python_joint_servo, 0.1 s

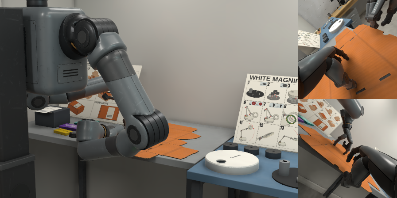R joints 1 42 -77 112 -65 -66 101, 362 -38 21, 54 5 -84, 84 11 54, 18, tips 17 23 108, 26 70 109, 6 44 75, -13 40 67. L joints 26 13 -26 86 52 -83 -56, 538 32 20, 0 3 -100, 0 100 3, 48, tips 16 -2 124, 28 -90 125, 6 -44 75, -13 -40 67. Torso joints 749. Base. Camera -765 -1060 494, 77 60 -19, 62 -79 1
right.servo_j([0.011, 0.733, -1.343, 1.961, -1.142, -1.159, 1.764])
right.gripper.move(0.018)
right.move_thumb(0.017, 0.023, 0.108)
right.move_index(0.026, 0.070, 0.109)
right.move_middle(0.006, 0.044, 0.075)
right.move_ring(-0.013, 0.040, 0.067)
left.servo_j([0.452, 0.222, -0.451, 1.508, 0.916, -1.445, -0.971])
left.gripper.move(0.048)
left.move_thumb(0.016, -0.002, 0.124)
left.move_index(0.028, -0.090, 0.125)
left.move_middle(0.006, -0.044, 0.075)
left.move_ring(-0.013, -0.040, 0.067)
torso.move(0.749)
base.move(0.000, 0.000, 0.000)

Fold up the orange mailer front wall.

right.servo_j([0.013, 0.734, -1.341, 1.960, -1.138, -1.156, 1.764])
right.move_thumb(0.017, 0.022, 0.107)
left.servo_j([0.457, 0.216, -0.458, 1.475, 0.914, -1.428, -0.984])
left.gripper.move(0.049)
left.move_thumb(0.017, -0.002, 0.124)
left.move_index(0.028, -0.091, 0.125)
left.move_middle(0.006, -0.043, 0.075)
